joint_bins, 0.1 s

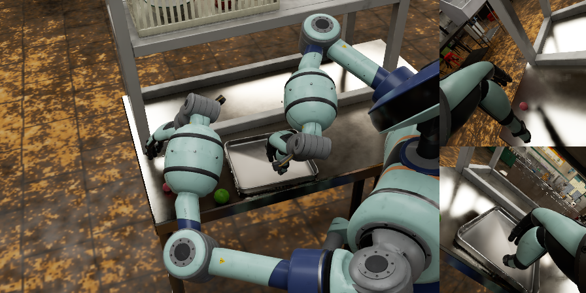R joints 109 23 -105 140 74 -117 152, 390 -132 64, 15 -14 -98, 75 -63 20, 29, tips 15 25 124, 21 69 126, 4 69 125, -12 69 122. L joints 77 12 -58 91 40 -103 59, 609 1 118, 0 0 -100, -100 0 0, 96, tips 15 12 123, 21 -106 124, 4 -106 125, -13 -107 122. Torso joints 165. Camera 22 736 960, 40 -64 -66, -88 -47 -7

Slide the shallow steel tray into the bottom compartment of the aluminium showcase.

131 124 125 126 132 131 133 78 128 128 128 128 128 128 128 128 128 128 128 128 128 128 128 128 128 128 128 255 128 128 128 128 128 128 128 128 128 128 128 128 127
